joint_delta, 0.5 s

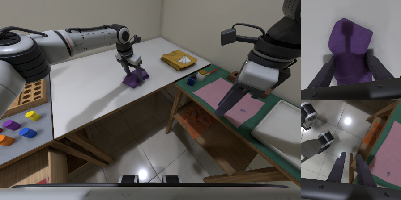R joints 122 59 -99 125 114 -95 16, 340 -231 898, 0 0 -100, 76 -64 0, 29. L joints 97 12 -106 50 103 -70 6, 656 92 774, 19 -11 -97, -52 -86 0, 75. Torso joints 204. Base. Head 0 50. Camera 147 0 1169, 64 0 -77, 0 -100 0

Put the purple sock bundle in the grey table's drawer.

R500500500499500500500500 L499499500501498502501479 B500500500
